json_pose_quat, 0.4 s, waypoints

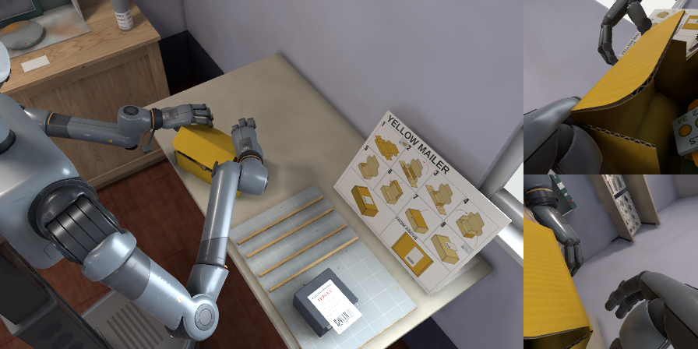R 581 -99 1020, 54 35 -77, 33 75 58, 57, tips 16 9 124, 27 83 124, 6 83 124, -16 83 121. L 559 86 958, 64 -11 -76, -60 55 -58, 46, tips 17 -16 124, 26 -78 124, 6 -78 125, -15 -79 121. Base. Camera 21 -731 2019, 41 42 -81, 71 -70 0
{"right": {"position": [0.581, -0.099, 1.020], "rotation": [0.228, 0.246, 0.907, 0.255], "gripper": 0.057, "thumb": [0.016, 0.009, 0.124], "index": [0.027, 0.083, 0.124], "middle": [0.006, 0.083, 0.124], "ring": [-0.016, 0.083, 0.121]}, "left": {"position": [0.559, 0.086, 0.958], "rotation": [0.276, -0.425, 0.837, -0.207], "gripper": 0.046, "thumb": [0.017, -0.016, 0.124], "index": [0.026, -0.078, 0.124], "middle": [0.006, -0.078, 0.125], "ring": [-0.015, -0.079, 0.121]}, "base": [0.000, 0.000, 0.000]}

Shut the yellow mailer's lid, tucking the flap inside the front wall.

{"right": {"position": [0.547, -0.063, 1.050], "rotation": [0.179, 0.347, 0.896, 0.209], "thumb": [0.017, 0.009, 0.124], "index": [0.026, 0.083, 0.124], "middle": [0.006, 0.084, 0.124]}, "left": {"position": [0.560, 0.087, 0.957], "rotation": [0.279, -0.424, 0.836, -0.207], "gripper": 0.047, "thumb": [0.017, -0.014, 0.124], "ring": [-0.016, -0.079, 0.121]}}
